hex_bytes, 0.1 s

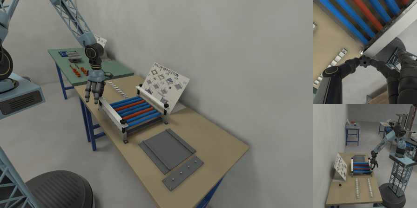R -333 519 891, -1 100 0, -17 0 -99, 25, tips 0 -25 175, 30 99 175, 0 23 177, -30 95 176. Base. Camera 1519, 6 53 84, 99 -10 0

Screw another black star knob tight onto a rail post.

7FB7FF8007FF800915EF58007CC81580080080080084C82F800800800800800800
